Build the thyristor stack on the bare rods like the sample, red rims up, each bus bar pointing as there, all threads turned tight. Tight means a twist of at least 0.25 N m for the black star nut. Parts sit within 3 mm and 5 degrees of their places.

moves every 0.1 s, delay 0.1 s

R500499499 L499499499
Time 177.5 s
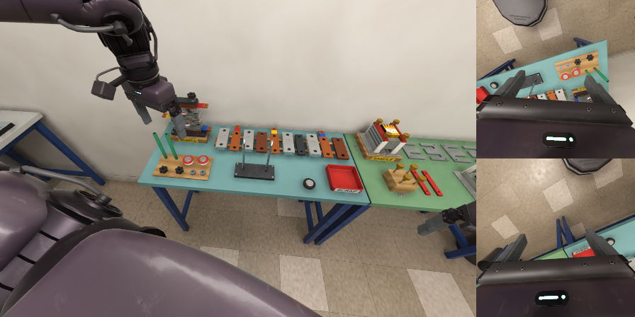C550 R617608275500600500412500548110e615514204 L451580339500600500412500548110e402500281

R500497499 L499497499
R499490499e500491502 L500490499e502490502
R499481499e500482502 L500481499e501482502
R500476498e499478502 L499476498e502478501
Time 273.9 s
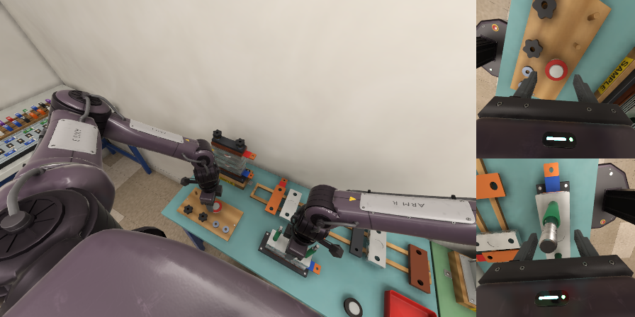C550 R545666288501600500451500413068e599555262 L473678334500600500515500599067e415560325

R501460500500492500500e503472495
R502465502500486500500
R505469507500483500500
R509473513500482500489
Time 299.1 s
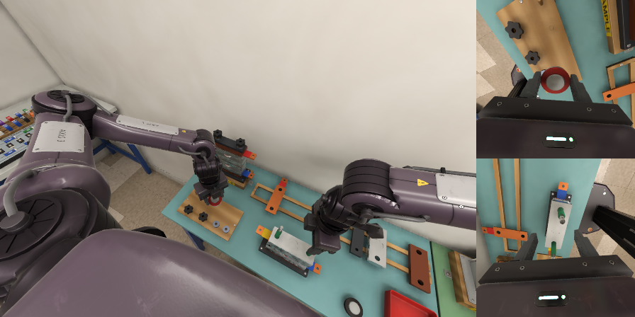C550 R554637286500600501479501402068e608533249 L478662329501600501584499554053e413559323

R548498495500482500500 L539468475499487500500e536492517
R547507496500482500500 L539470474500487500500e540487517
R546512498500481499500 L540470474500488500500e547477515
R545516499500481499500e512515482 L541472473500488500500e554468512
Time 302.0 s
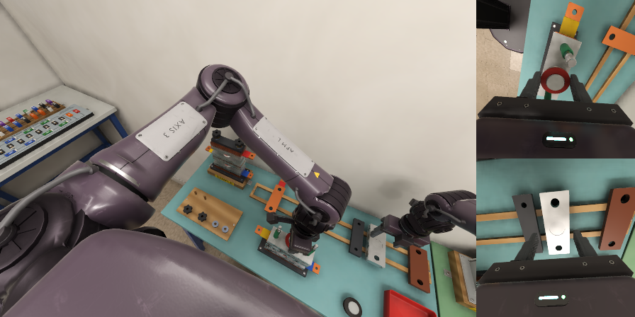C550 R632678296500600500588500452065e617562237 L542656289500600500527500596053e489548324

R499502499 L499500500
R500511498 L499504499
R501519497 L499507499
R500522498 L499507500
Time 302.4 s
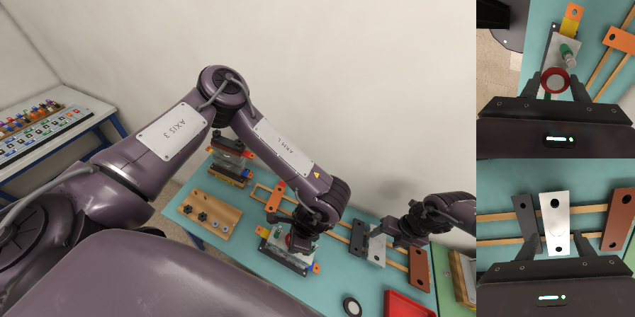C550 R633680296500600500588500452065e616564238 L542657289500600500527500596053e489549324

R499520500 L499506500
R498516499 L498505499
R498510499 L498504499
hold
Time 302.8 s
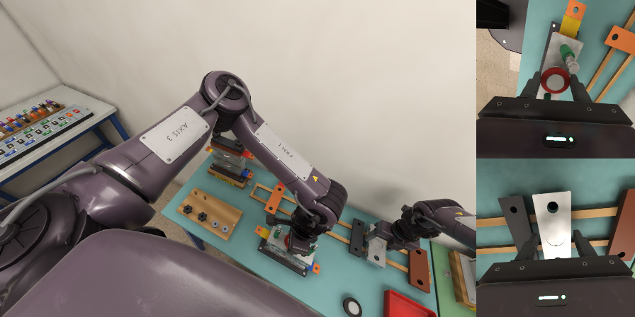C550 R633690295499600500588500452065e613571241 L542660289500600500527500596053e490552324

hold
R498499499501500499460 L499499499501499500514
R498499499501500499460
R499499499500500500460
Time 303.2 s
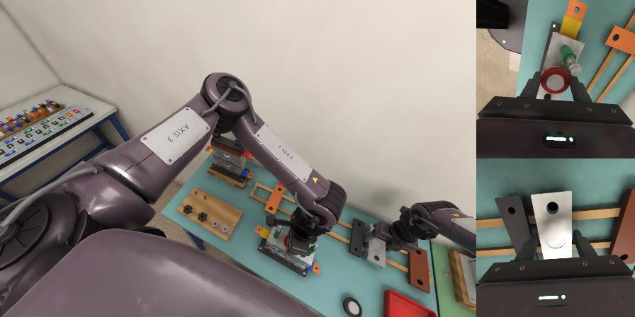C550 R633691295500600500588500452065e613571241 L542661289500600500527500596053e490552324

R499498500500500500460
R499499499500500500490
R499499499500500500490
R499499499500500500490
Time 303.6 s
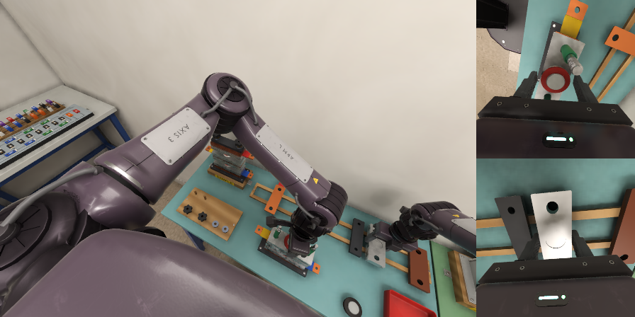C550 R633691295500600501588500452056e613571241 L542661289500600501527499596067e490552324

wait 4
L499489500
R498497499 L498478500
R498489499 L498475503500496500500
R498478500500501500500 L498478507499490500500
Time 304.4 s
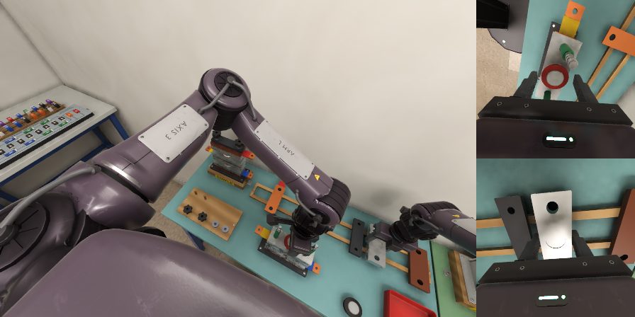C550 R633691295500600501588500452056e613571241 L542656289500600501527499596067e489549324

R496468501500505500500 L498481516500486499500
R492461500500510500500 L497485525500484500490
R485457501500515500500 L497491530500483500500e485495507
R479457503500517500500 L497498532500482500500e487499506
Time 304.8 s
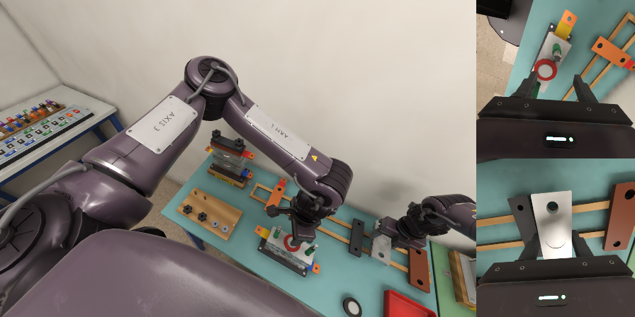C550 R631679295500600501583500445056e617563236 L542648296500600500508500600067e483545327

R473460503500518500500 L497504531500482500500e490506505
R470462503500519500500 L498508531500483500500e492507504
R468464503499518500500e501488500 L498512530500483500500e498503501
R466466503499518501500e499489503 L498514529500483500500e497511502
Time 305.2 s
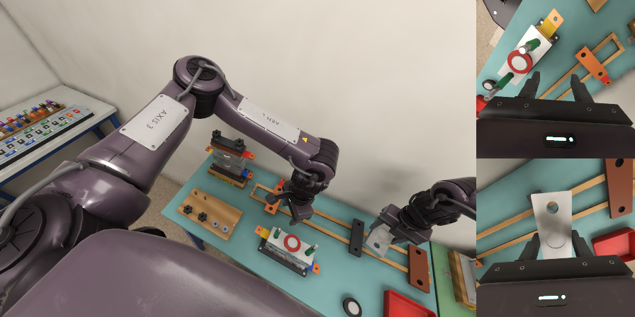C550 R621661297501600501565500424056e620556230 L541649311500600500480500598057e478546329

R464468503500518501500e499491503 L498515528501483499500
R462470501500519500500e498490505 L497519526501482499500
R460471500500519500500e496485509 L497520525500482500500
R459473501500518500500e494481513 L498521524500483500500
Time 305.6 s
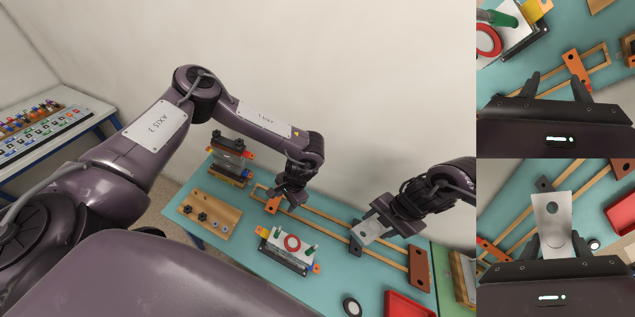C550 R606648298500600500541500409056e620551230 L541657323500600500454500589057e476552330

R458476499500518500500e492480515 L498522522501483500500
R457478498500519500500e490479517 L498524521501483499500
R456480496500519501500e490483516 L498525520500483499500
R455483495500518501500e488484518 L497525519500483500500
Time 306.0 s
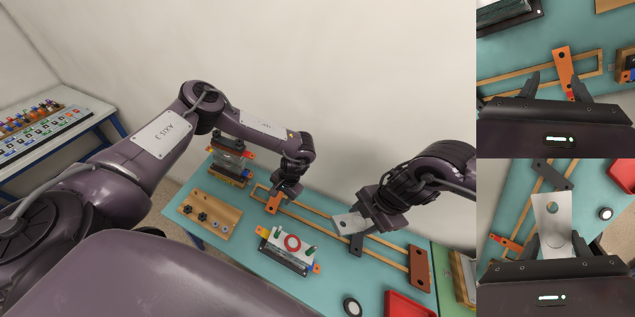C550 R588637298501600501513501401056e617542235 L541667334500600500432500574057e477559330

R454486493500518501500e486487520 L498524517500484500500
R454489492500519500500e485487521 L499522515501485499500
R454493490500519500500e484491522 L498517511501488499500
R454497488500518500500e485499522 L499511506500492500500
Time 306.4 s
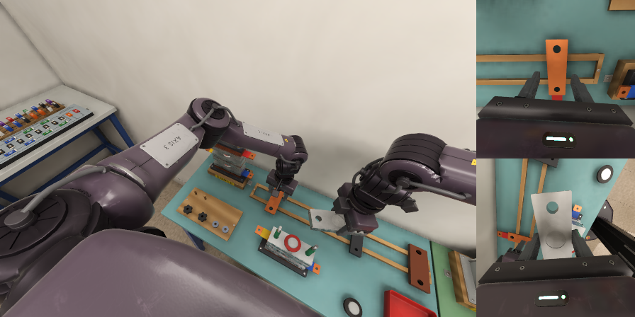C550 R568632295500600501485501401056e612535242 L541678342500600500416500554057e479568327

R456501486500518501500e486505521 L499505502
R461504486500517501500e484501521
R471505488500513500500e484496518
R480504491500509500500e489498512 L499499499
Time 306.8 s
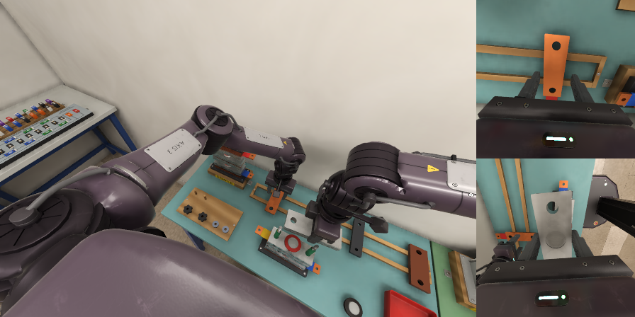C550 R550633290500600501459501409056e606535252 L541681344500600500412500548057e481571326

R490501495e495501505
Re499501501
R500498499
hold
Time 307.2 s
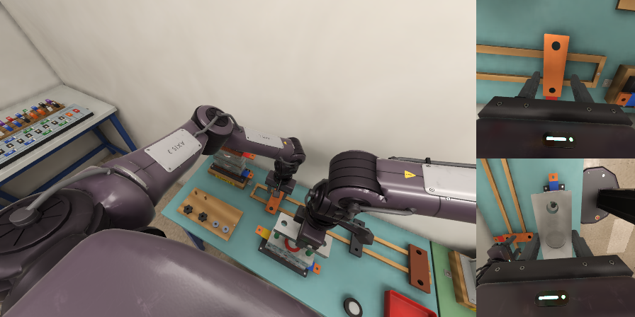C550 R544634288500600500452501413056e603535255 L541681344500600500412500548057e481571326

hold
hold
R500499499
L499499498
hold
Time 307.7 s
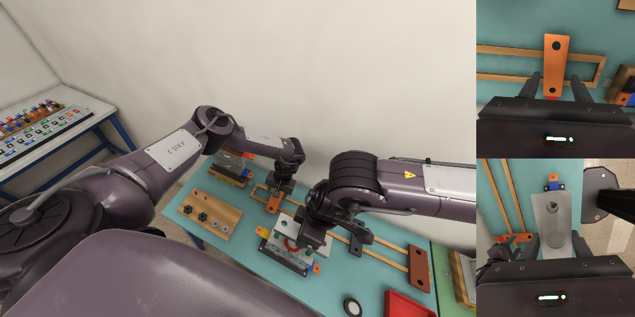C550 R545634288500600501452501412056e603535255 L541682344500600500413500548057e481571326

hold
R499498498
hold
R498499499 L500503499
R497502500499501500500 L501512500
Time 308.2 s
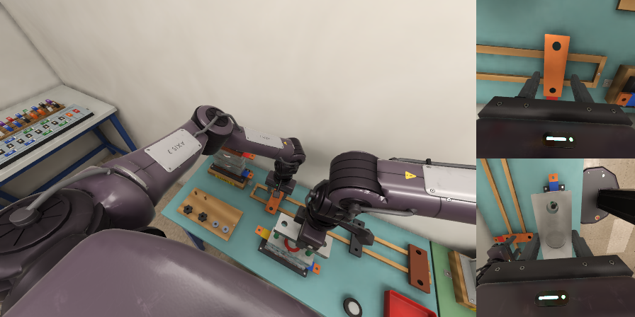C550 R545634288500600501452501412056e603535255 L541682344500600500412500548057e481571326

R496506500 L501517500
R498509500 L501517500
R499513499 L500516499
R499518499 L499513498
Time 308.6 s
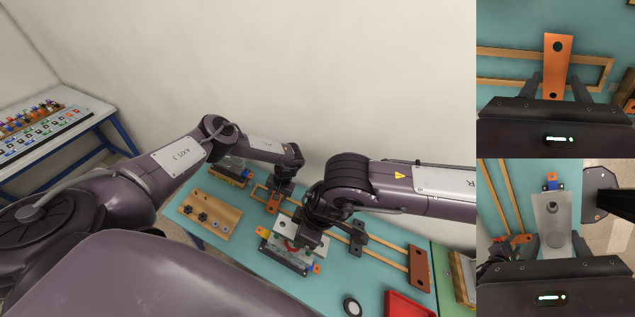C550 R544638288500600499451500413056e602537257 L542688344500600500413500548057e484576323

R499519499 L499507498501500499460
R499515498e497508504 L498503499501500499460
R499514499e495507505 L498500499500500500460
R500518499
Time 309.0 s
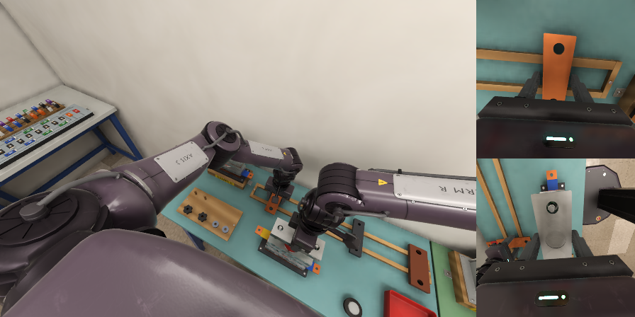C550 R544646288500600499451500413056e601541259 L542692344500600500412500548057e485578322

R499518499
R500515499 L499499499500500500460
R499509499500500499512 L499499499500500500490
R499503499 L499499499500500500490
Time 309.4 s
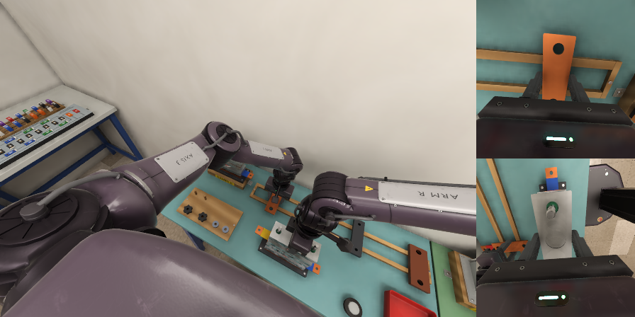C550 R544654288500600499451500413056e600547261 L542692344500600500413500548048e485578321

R499499499 L499499499500500500490
hold
hold
hold
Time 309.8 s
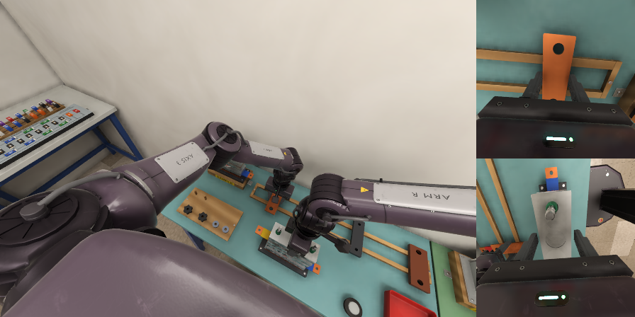C550 R544655288501600499451500413068e600547261 L542692344500600500413500549048e486579321

hold
hold
R500486499500499500500 L499489499
R502473498500497500500 L499480499
R512470495500493500500 L499474498500503500500
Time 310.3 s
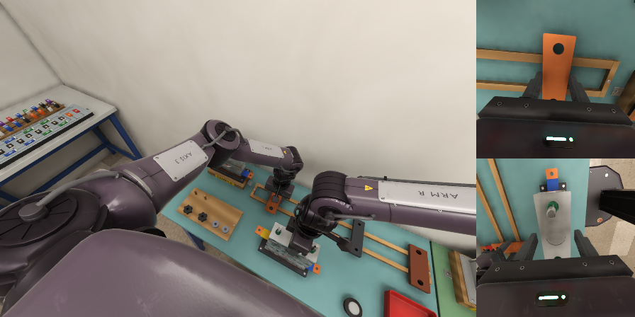C550 R544651288501600500452500412068e600546261 L542690344500600500412500548048e485578322

R524474491500488500500e518476476 L499472495500508500500
R538484488500484500500 L500468492501513500500e495477509
R547495486500482500497 L499467489501516500500e496475509
R550503486500482500500 L500467486500518500500e495476507
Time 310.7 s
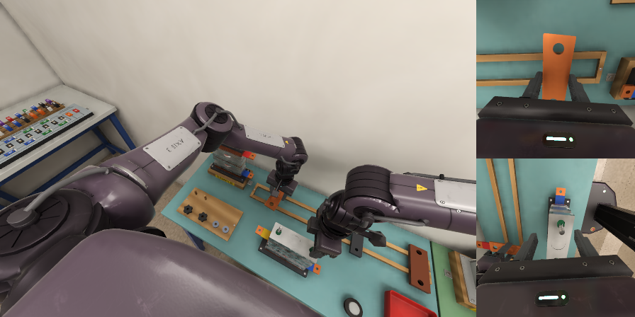C550 R557642284501600500471500404068e608536250 L542678342500600500421500561048e481569326

R551507487500482500500e525507459 L500467484500519500500e495477505
R550510489500482500500e524520458 L499468483500519500500e496477503
R549513490500482500500e520524460 L499469482500518500500e497479503
R549514491501481499500e514522463 L499470481500519500500e499480502
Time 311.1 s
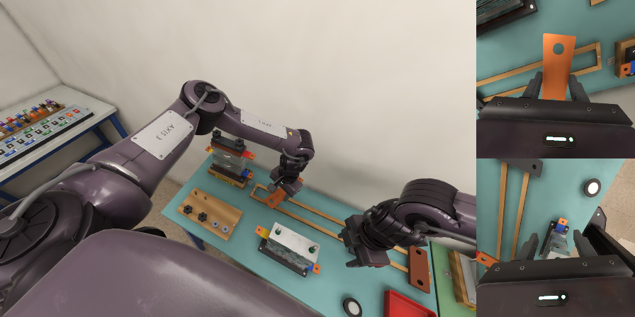C550 R580646280500600500498500400065e619539231 L541664335500600500442500581048e477558330

R549515491501481499500e509517469 L499470480500519500500e498479502
R548515493500482499500e506515476 L498471479500518500500e499480500
R548516494500482499500e504512482 L498471478500518499500e499481499
R547517495500481500500e502512487 L498473477500519499500e500481498
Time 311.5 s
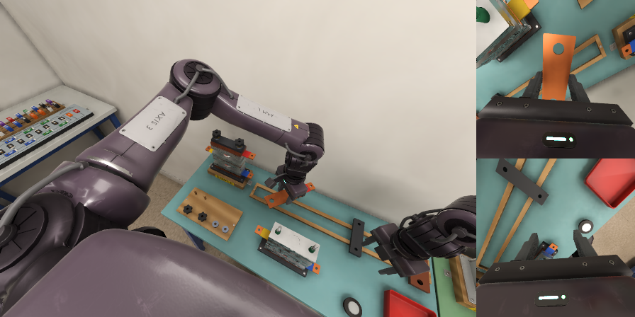C550 R602653276500600500525500403065e623548216 L541651326500600500467500595048e476549331

R547518496500481500500e502512492 L499474476500519500500
R547518497500482499500 L499475474500518500500
R547519498501482499500 L499477473500518500500
R547519499501481500500 L498480472500518500500
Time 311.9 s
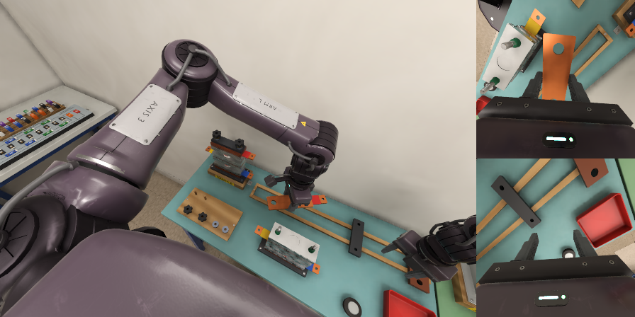C550 R624662275500600500551500414065e624553212 L541641316500600501496499600048e475540330

R547519500500481500500 L499482470500519500500
R546519502500482499500e497515522 L498486468499519500500
R546520502500482499500e495519525 L498490467499518499500
R543520504500483499500e491522528 L499497468500517499500
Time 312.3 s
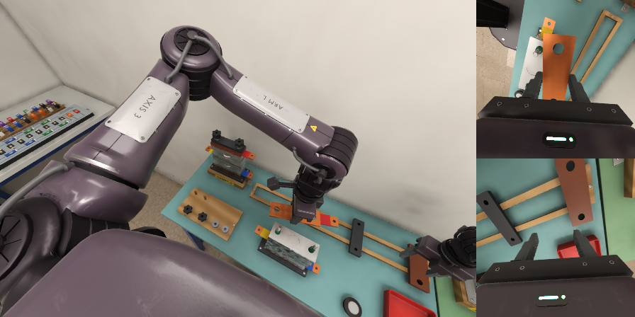C550 R645671275499600500573500432065e623556217 L541634302500600500525500597048e478535328

R539518504501484499500 L499502470500516500500
R530514503501488500500 L499504476500513500500
R521508503500492499500 L498504484500509499500
R509503502500495499500 L498502493
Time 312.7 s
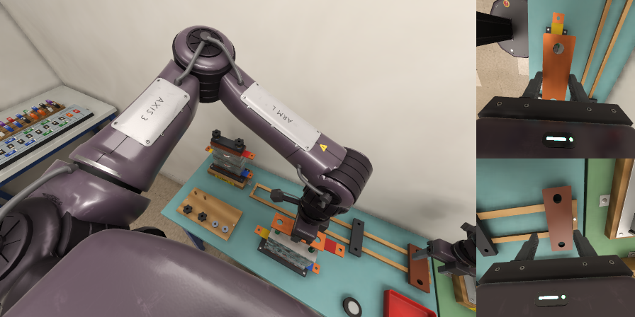C550 R661679277499600500586501449065e619565229 L541636291500600501546500589048e483534325

L498499498499501500500
L498498499
hold
L499498499500500499500
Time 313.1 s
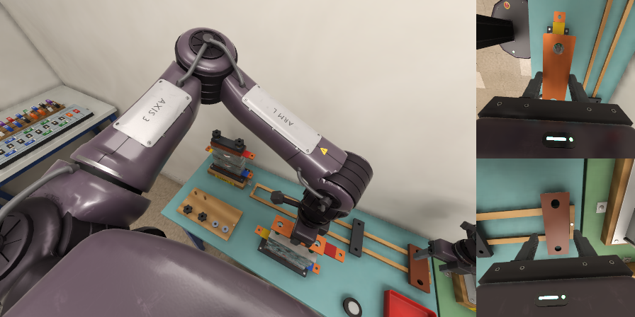C550 R663680277500600500588500452065e618567232 L541636289500600500548500588048e484535325

hold
R498498499
R497497499
hold
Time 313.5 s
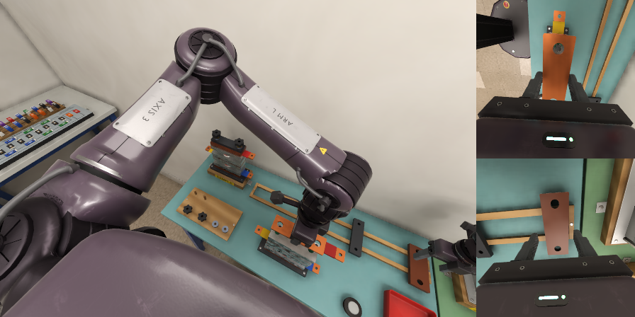C550 R663680278500600500588500452065e618567232 L541636289500600500548500588048e484535325

hold
hold
R498509497500501500500 L500501499
R498518496500502500500 L501504498
R499521497 L501508498
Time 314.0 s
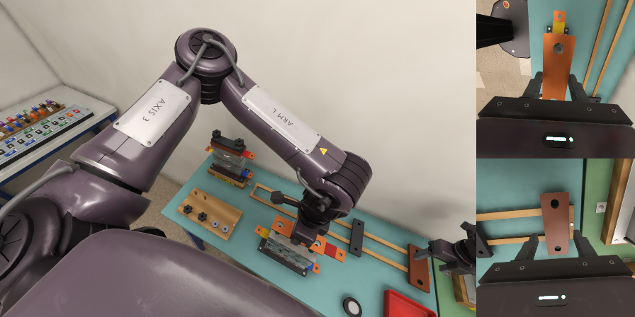C550 R663681277500600500587500451065e618568232 L541637289500600500548500588048e484535325

R499520499500501499500 L500511499e507505497
R498517499 L498516500
R497511499500500500460 L498519500
R497505498500500500460 L498517499
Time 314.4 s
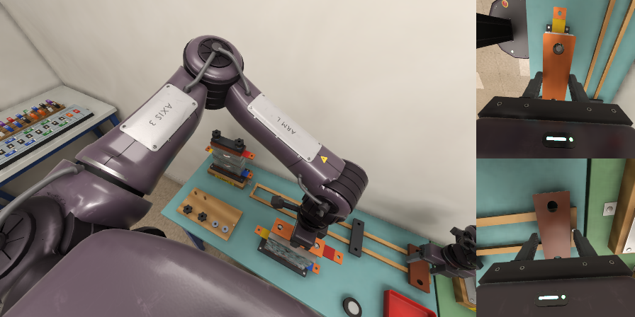C550 R663691277500600500586500450065e613577237 L542643289500600500548500588048e486538324

R498500499501500499460 L499512499
R498499498 L498511499
L499511500501500500512
R498499498500500501460 L499506500
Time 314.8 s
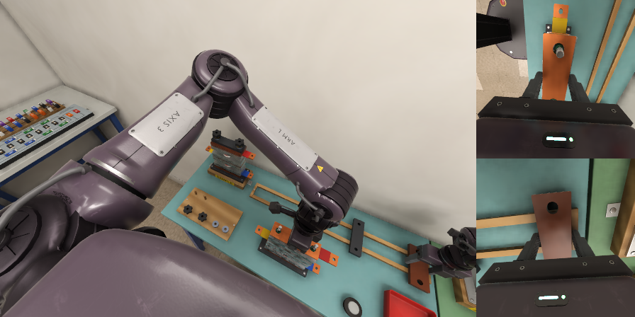C550 R663693277501600501586500450056e613578237 L542650289500600500548500588048e489543324

R497499498500500501490
R497499498500500500490 L499498500
R497499498500500500490
hold
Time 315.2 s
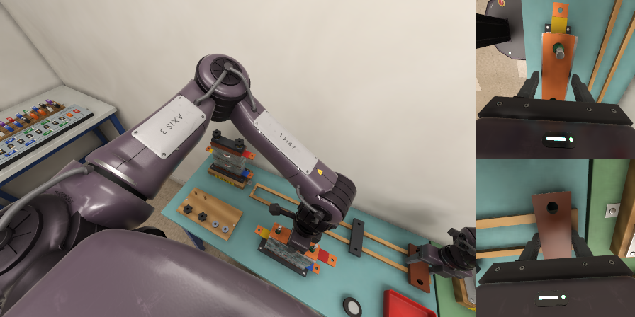C550 R664693277500600501586500450055e612579238 L542652289500600501548499588060e489544324

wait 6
L498500500
L498500501
hold
hold
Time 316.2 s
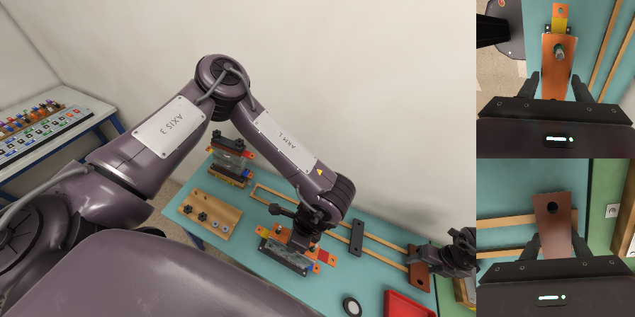C550 R664693277500600501586500450055e612579238 L542652289500600501548500588060e489544324

hold
R497490498 L498489500
R496480498500501500500 L495479502
R492468499500505500500 L483477510e481484507
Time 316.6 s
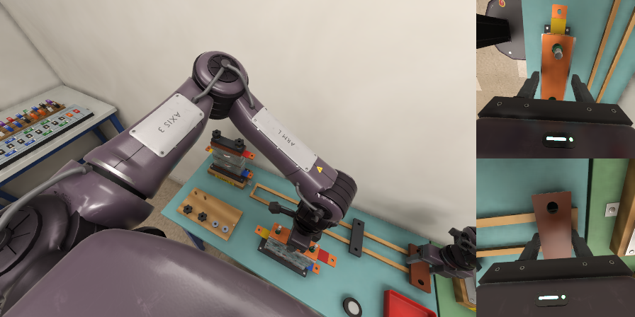C550 R663690277500600501586500449055e613577237 L541649290500600501548499588060e488543324

R484461499500509500500 L470483518500500500481e469484512
R473459501500513500500 L460492524e461489514
R463462503500515501500 L456501526e457495514
R458466503499516501500 L456508525e457500512
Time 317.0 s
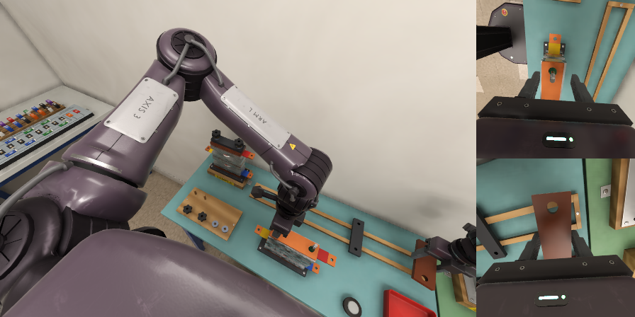C550 R655674278501600501577500436055e621564225 L528643299500600501548499588050e475536329

R457469503499517500500 L457514523e460504509
R456472504500517500500 L458519520500500500500
R455472504500517501500 L459524517e457523507
R454473503500517501500 L460529513e456534505
